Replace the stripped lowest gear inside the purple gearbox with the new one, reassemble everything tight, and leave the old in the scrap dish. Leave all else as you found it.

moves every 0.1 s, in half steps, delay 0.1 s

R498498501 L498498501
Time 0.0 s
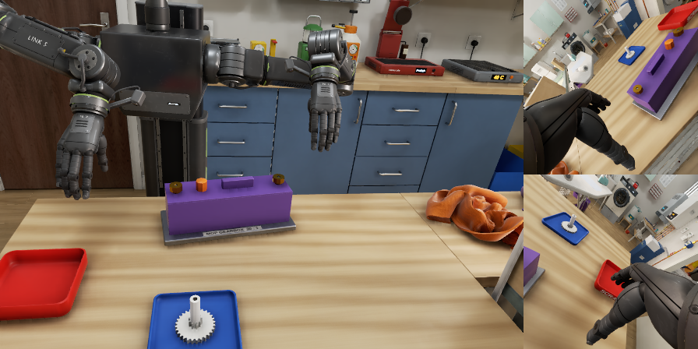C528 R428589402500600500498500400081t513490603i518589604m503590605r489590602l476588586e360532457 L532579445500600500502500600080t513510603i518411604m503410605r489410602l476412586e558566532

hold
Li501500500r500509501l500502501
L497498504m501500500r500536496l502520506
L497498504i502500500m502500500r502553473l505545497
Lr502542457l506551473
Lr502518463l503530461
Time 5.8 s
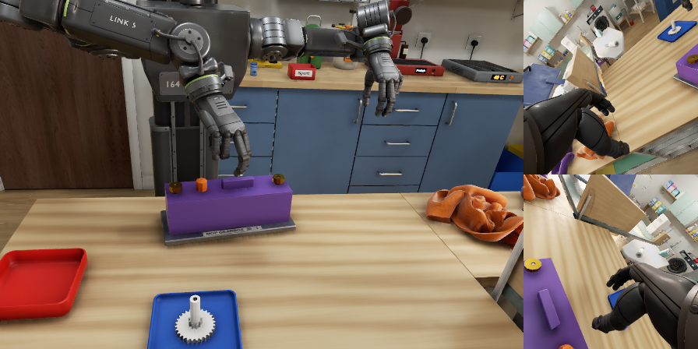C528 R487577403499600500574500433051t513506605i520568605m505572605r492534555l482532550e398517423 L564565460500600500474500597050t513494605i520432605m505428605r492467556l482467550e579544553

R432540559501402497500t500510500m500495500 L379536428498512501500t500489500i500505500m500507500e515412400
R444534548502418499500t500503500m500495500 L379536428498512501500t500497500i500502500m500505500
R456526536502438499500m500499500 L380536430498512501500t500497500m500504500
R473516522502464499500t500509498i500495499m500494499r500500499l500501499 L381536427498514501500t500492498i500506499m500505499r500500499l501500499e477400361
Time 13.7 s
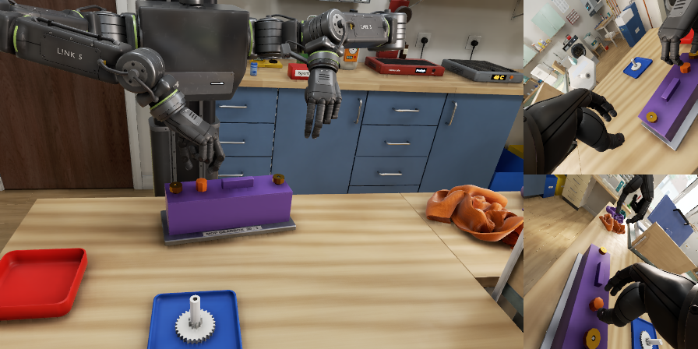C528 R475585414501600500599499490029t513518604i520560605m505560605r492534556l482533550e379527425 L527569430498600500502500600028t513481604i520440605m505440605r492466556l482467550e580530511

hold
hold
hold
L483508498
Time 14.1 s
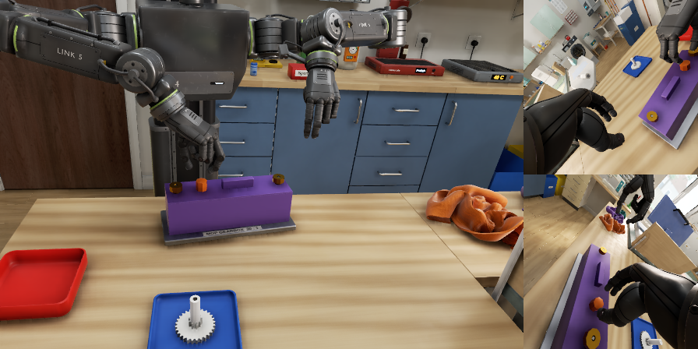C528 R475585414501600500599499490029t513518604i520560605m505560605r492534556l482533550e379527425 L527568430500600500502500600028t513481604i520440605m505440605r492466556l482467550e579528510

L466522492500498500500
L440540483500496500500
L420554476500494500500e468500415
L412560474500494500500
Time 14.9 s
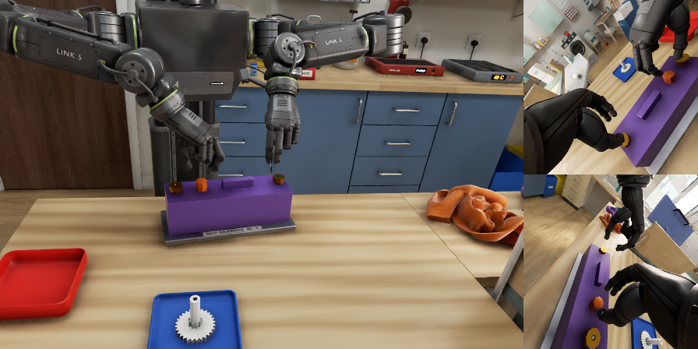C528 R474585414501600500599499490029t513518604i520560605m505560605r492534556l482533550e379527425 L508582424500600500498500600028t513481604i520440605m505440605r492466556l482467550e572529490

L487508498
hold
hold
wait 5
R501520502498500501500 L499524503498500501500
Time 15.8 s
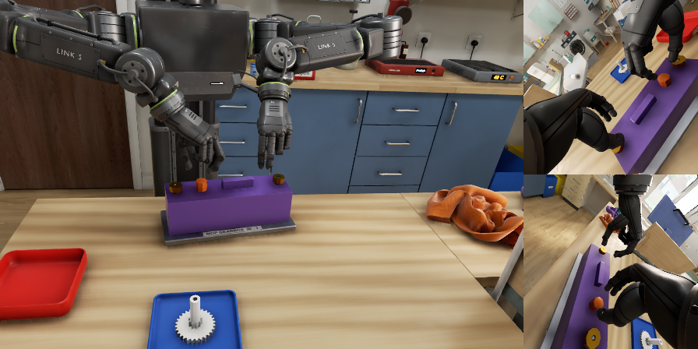C528 R475585414501600500599499490029t513518604i520560605m505560605r492534556l482533550e378527425 L506584423500600501497499600028t513481604i520440605m505440605r492466556l482467550e569530486

R502540499t500502500i500498500m500498500 L500548500
R502552499t500508500i500492500m500492500 L500564500
R500550500t500511500i500489500m500489500 L500562500e497530490
R499534503t500504500i500498500m500498500r500500499 L499546503
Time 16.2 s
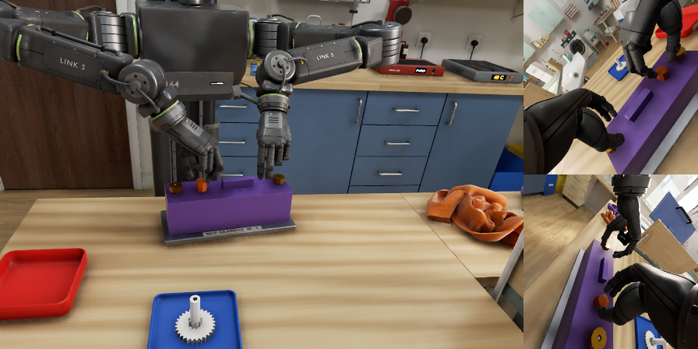C528 R475591414500600500599500490020t513523604i520555605m505555605r492534556l482533550e379529424 L506591423500600500497500600028t513481604i520440605m505440605r492466556l482467550e570534486

R497520504t501505499i499497499m500499499r500500498l501500499 L499528503
Rt501507497i499497498l501500498 L497518504
Rt501510497i499492498m500494498r500500498 L497512502
R499502503501498502500t501510497r500500498l500500498 L499512503
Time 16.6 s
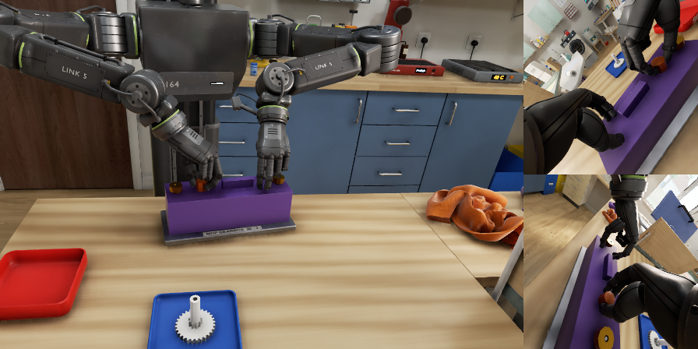C528 R475594414500600499599500490015t512526604i520555605m505554605r492534554l482533549e380531423 L506595423500600500497500600028t512481604i520440605m505440605r492466556l482467550e569536485

Rt501510497i499491498m500493498r500500498l500500498
R498496501t502512497m500493498 L499512503
R498492501500500500500t502513497m500492498r500501498 Lt501500501
R498490501t502514496i498491497m500492497 Lt501496500i500501500m500502500
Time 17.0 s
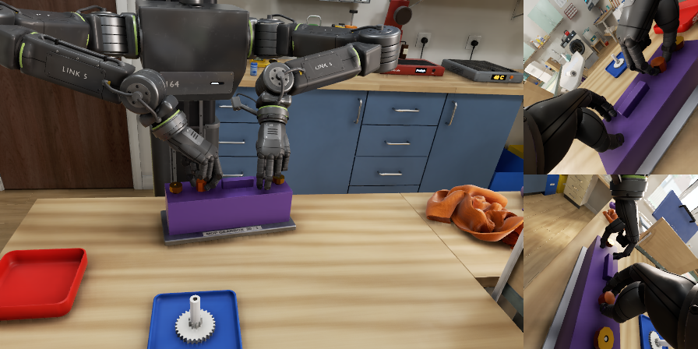C528 R475594414500600500600500491014t512527604i521553605m505554605r492534552l482533547e380531423 L506595423500600500497500600028t512481604i520441605m505440605r492466556l482467550e569536485

R499486503t502515495i498490497m500491496l500501499 Lt501491498i500504499m500504499r500500498l500500498
R499484503 Lt502486497i499507499m500507498
R499480503t502517493i498489496m499489495r500500499 Lt501488497i499506499m500505498r500500497l501500498
R499478503 Lt501494499i500503500m500501500l501500498
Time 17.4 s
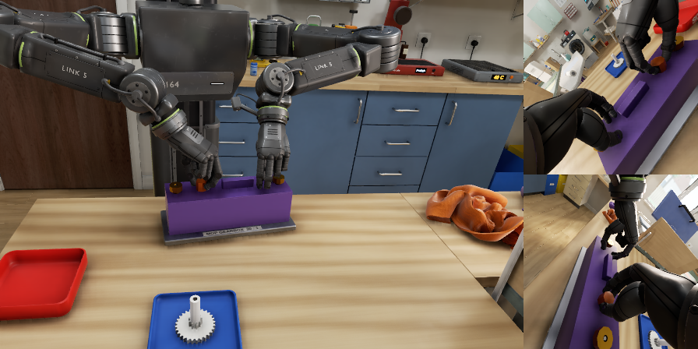C528 R475593414500600500600500490014t513527604i521553606m506554605r492535551l482534546e380531423 L506595423500600500497500600015t513473602i520443604m505446603r492466554l482467549e569536485

R499474503t502519493i497487496m499488495l500500499 Lt499510502i501496501m500494502r500500502l500500501
R499474503t502520492i497486495r500501499 L499510507t499511503i501495502r500500502
R499476503 Lt499511503i501494502l500500502
Rt503522491i497486495m500488494 Lt499510502m500496501r500500501l500500501
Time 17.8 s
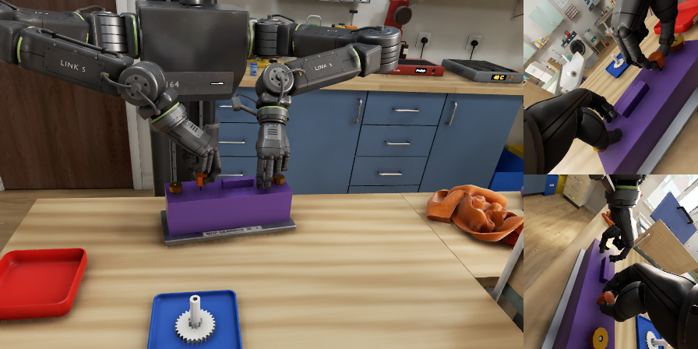C528 R475590414500600500600500490012t513528604i520553606m504552605r492535550l482534545e380530424 L506595423500600499497501600019t513474603i520442605m505442604r492466555l482467549e569536485

Rt503523490r500500499l500500499 Lt499510502i501495501
Rt503524489i497485494m501487494 Lt500511501m500497501
R500498500 Lt500510501
Rt503526488i498484493m500486493 Lt500510501
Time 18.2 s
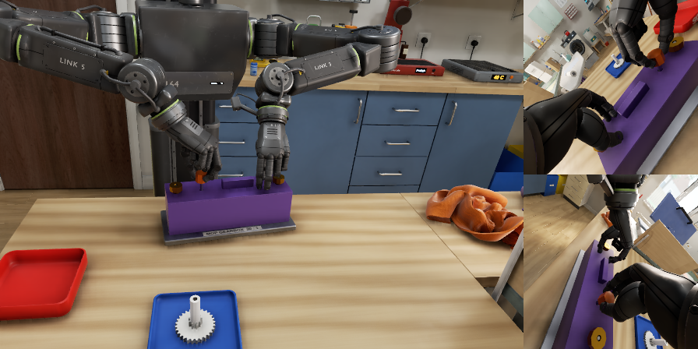C528 R475589414500600500600500490013t513528604i520553605m505552605r492535549l482534544e380529424 L505595423500600499497501600025t512478604i520442605m505440605r492466555l482467550e569536485

Lt500509501i500495501
R494492494500506500500i497484494r500501499l500501499 L499500503t500511501i500492501m501496501
R485480486500516500500t503524490i497486495m500488494 L499478503t500511501m501495501
R462480464499536498500t503522491i497487496 L504462503500518500500i501492501
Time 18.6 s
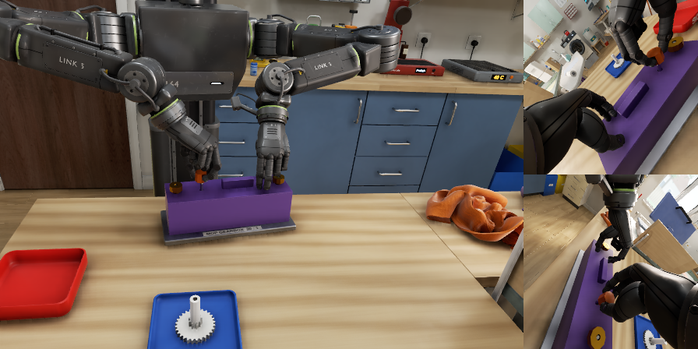C528 R474588414500600500599500489012t512528604i521552605m504552605r492536548l481535544e379529424 L505595423500600500497500600034t513485604i520439605m505439605r492466555l482467550e569536485

R433492442499562498500t503521492m501489495r499500499e446490526 L506450503500552500500t500499500i500498500m500499500
R411512424498582497500t503520492i497488495m501490495e434502530 L509458508500586500500t500494500i500503500m499502500
R400530416497592495500t503519492i497488495e439514530 L512472509500608500500t500493499i500505499
R405550416497590495500t502519493 L515484506498618501500t500495500
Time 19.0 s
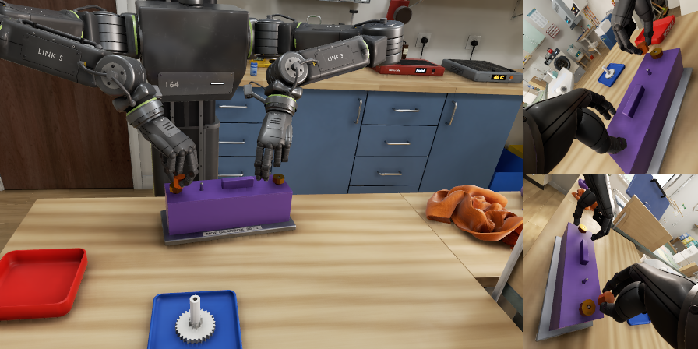C528 R464588404501600500590499456012t513527604i521553605m505552605r491536547l481535543e372528427 L507589424500600501527499596038t513487605i520436606m505437606r492466555l482467550e572533490

R416574424497582495500m500491496 L517492502498620501500
R436598440498562497500 L516496500497622504500
R460618465497538499500t502519493i498489496 L515498503497622504500
R480614486 L512500505497624504500
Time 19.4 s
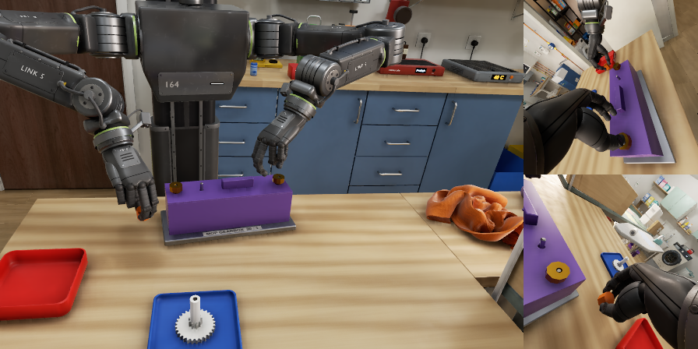C528 R451600392503600498564496423013t513527604i520552605m504552605r491536547l481535543e365534431 L509588424501600501581498559032t513483605i520438605m505438606r492466555l482467550e575534494

R492594498 L511500508499624503500e469536442
R497564502t501510497i499494498m500495498e511526491 L511502508499626503500e456512431
R497536504t500499500i499500500m500499500e509514495 L511502508501626502500e446478425
R499516503i500501500m500501500 L511502508501618502500e434440420
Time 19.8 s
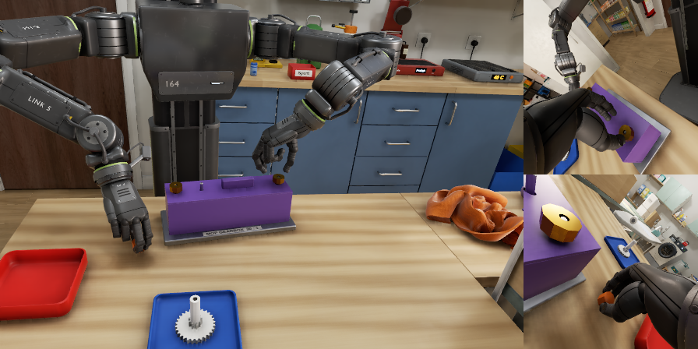C528 R449615391503600497560496420013t513526604i521553605m504552605r491536547l481535543e366542429 L512588425500600500600500493032t513483605i520438605m505438606r492466555l482467550e571540487

R499504503500502500500t500499500i500502500m500502500 L508500507500606500500e417390423
Rt500499500i500502500m500503500 L509498504500580500500e417382439
Rt500498500i500502500m500503500 L510496501499548498500e436412460
Rt500494500i499506500m500506500r500500501l501499502
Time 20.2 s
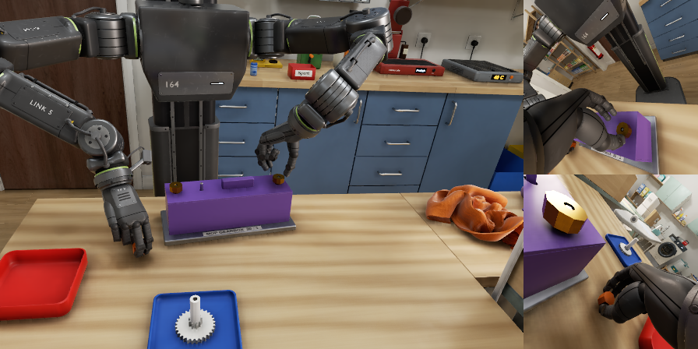C528 R449616391503600497559496420018t512524604i521556605m504555605r491536547l481535543e367543429 L513589426499600500580501441032t513483605i520438605m505438606r492466555l482467550e560527475

Ri499504500m501505500r500498505l500499503
Rr500499504l501498504
Rl500500503
Rr500500502l500500501
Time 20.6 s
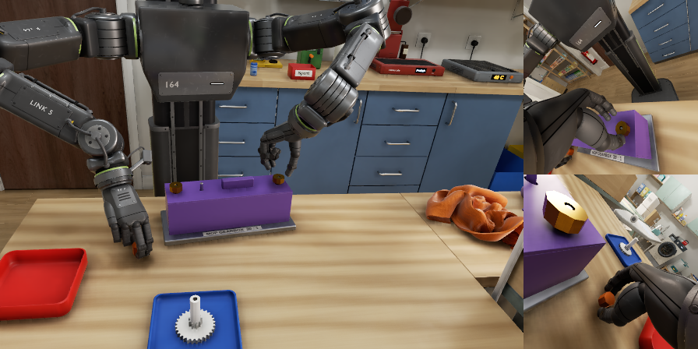C528 R449616391503600497559496420028t512519604i520560605m505560605r491535551l482533547e367543429 L514588426500600500577500436032t513483605i520438605m505438606r492466555l482467550e555521473

Rl500500501
Rr500500502l500500501 L499500503
hold
Rr500500502l501500501
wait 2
R501476502t500498500i500502500m500501500r500499501l500500501
R501448502
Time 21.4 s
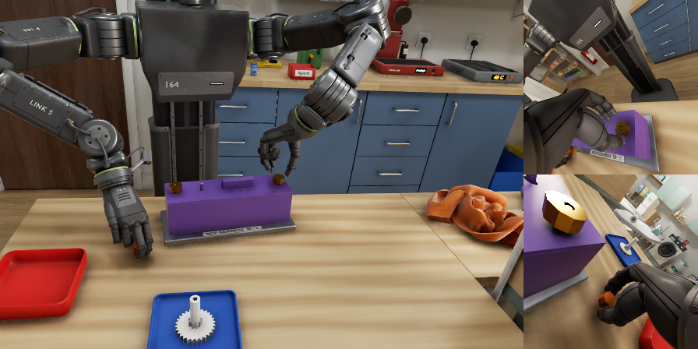C528 R449616391503600497559496420029t512519604i520560605m505560605r491534555l482534549e367543429 L513589426500600500577500436032t513483605i520438605m505438606r492466555l482467550e555521473

R503410505500508500500m500501500l500499501
R506388510500520500500
R515388522500548500500e517448493
R520406532501576502500e552452475
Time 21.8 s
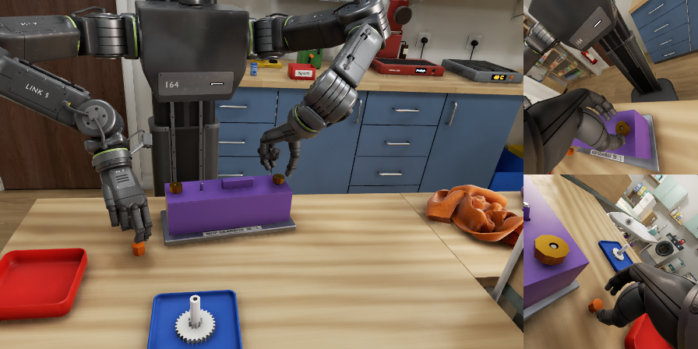C528 R450605391503600497556496417032t512517604i520562605m505561605r491534556l482533550e365538430 L513589426500600500577500436032t513483605i520438605m505438606r492466555l482467550e555521473

R530430541501600502500e599430460
R533450543504612503500e636404460
R534466545501618502500e678360478
R530474545499622503500e696342506
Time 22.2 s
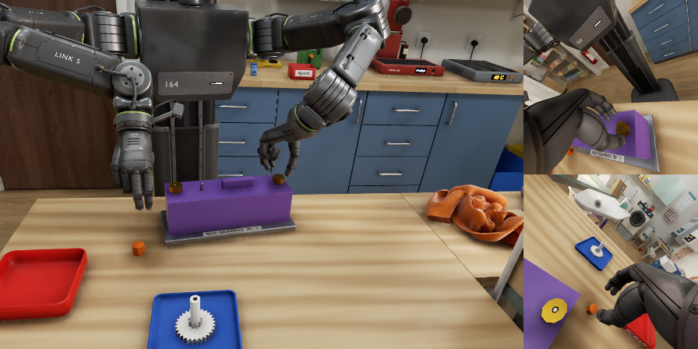C528 R454592397502600498512498401032t512517604i520562605m505562605r491533556l482533550e377528425 L513589426500600500577500436032t513483605i520438605m505438606r492466555l482467550e555521473

R527476544499622503500e702354533
R526478543499624503500e689386550
R526480543501624502500e670418558
R528486542501620502500e650446558
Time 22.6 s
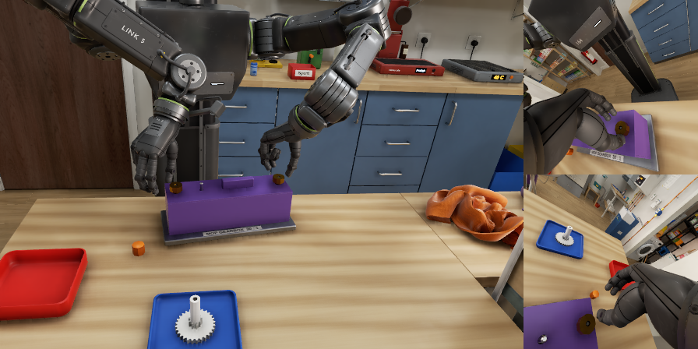C528 R459588404500600499447499415032t512517604i520562605m505562605r491533556l482533550e407504427 L514589426500600500577500436032t513483605i520438605m505438606r492466555l482467550e555521473

R525498536500600500500e618474546
R521508529500574500500e586496530
R513510518499544498500e549506514
hold
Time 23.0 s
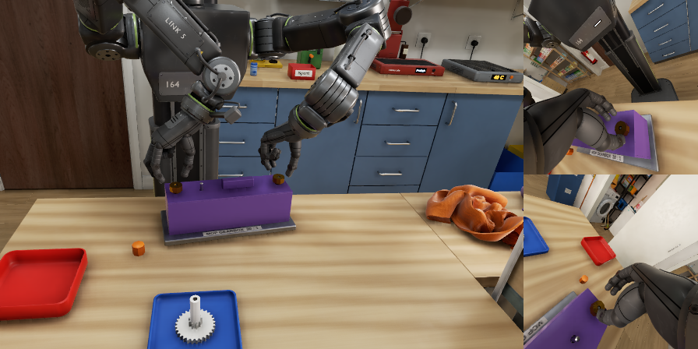C528 R463588410500600500409499459032t512517604i520562605m505562605r491533556l482533550e428498435 L514589426500600500577500436032t513483605i520438605m505438606r492466555l482467550e555521473

hold
R498500501500502500500
hold
hold
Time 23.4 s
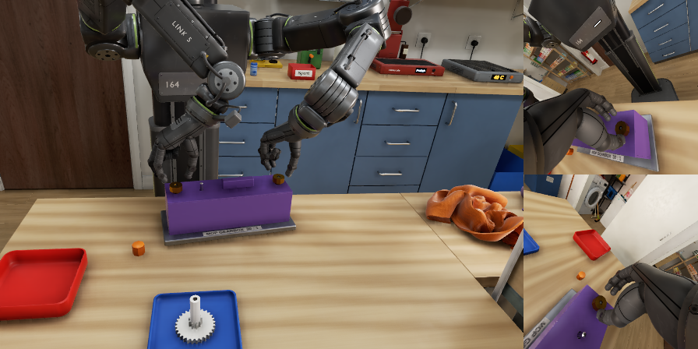C528 R464588411500600500405500467032t512517604i520562605m505562605r491533556l482533550e430498436 L514589426500600500577500436032t513483605i520438605m505438606r492466555l482467550e555521473

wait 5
R497498502
hold
hold
R497500502
hold
hold
R498512501 L499512503
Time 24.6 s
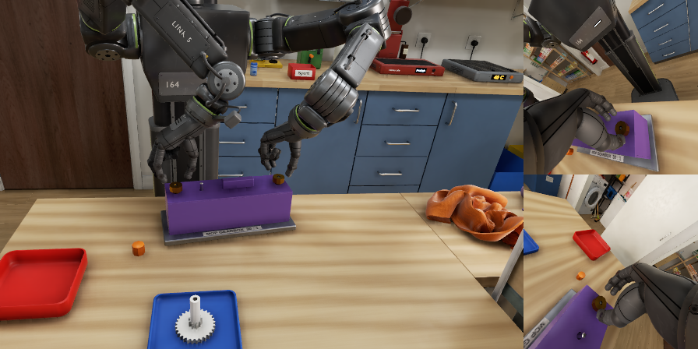C528 R463589410500600500405500467032t512517604i520562605m505562605r491533556l482533550e430498436 L514589426500600500577500436032t513483605i520438605m505438606r492466555l482467550e555521473

R499522503t500503500i500497500m500497500 L499524503t500497499i500502500m500504499
R499530503t500505500i500495500m500495500 L501530502t500495499i500504500m500506499
R499530503i500495500m500495500 L501528502t500495500i500504500m500506500
Rt500504500i500495500m500495500 L499520503i500504500m500505500
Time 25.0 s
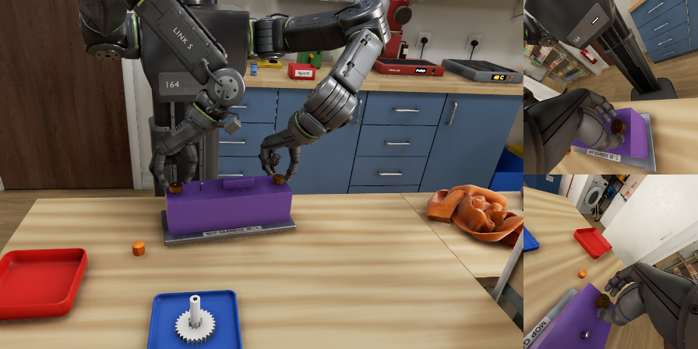C528 R464592411500600500405500467025t512520604i520558605m505558605r491533556l482533550e431500435 L514592426500600500577500436025t513480604i520441605m505442605r492466555l482467550e556523473

Rt500503500i500496500m500496500 Lt500497500i500504500
Rt500503500 Lt500501500i499500500m500501500
R497502504500496500500t501506499i500497499m500497499 L498500501498496501500t501492498i499503499m500504498r500500499l500500499
R498502501502476499500t502519494i499491497m500491496r500500498l501500498 L498500501498476501500t502482494i499507497m500509496r500500497l500500498
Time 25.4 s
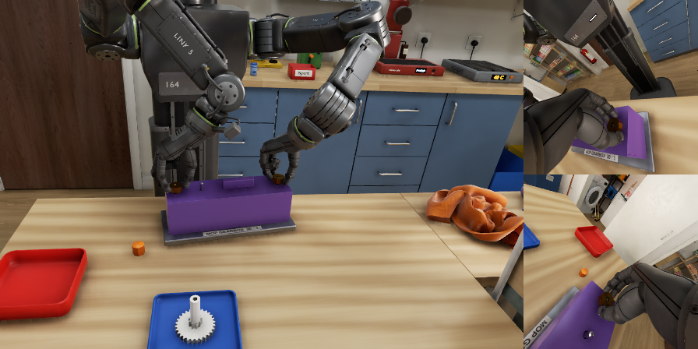C528 R463594411500600500405500467020t512522604i520555606m505555606r491533556l482533550e432501435 L514594426500600500577500436021t513478604i520444605m505445605r492466555l482467550e556525472

R498500501500450500500t504530487i498485494m499486493 L499498503500450500500t502476492i499511497m500512495l501500498e536512530
R498500501500414500500t504530486i498484494m499486493r500500497 L499498503500414500500t502478492r500500498l501499498e563526559
R497498502500384500500t504530486i498484494m499486493l501500498e442482491 L500498504500384500500t503478492i498511497m499512495r500500498l501499498e578536582
R497498502502364499500t504529487m500486494r500500498e400502469 L499498503500364500500t504475489i498512496m499514494r500500498l500500498
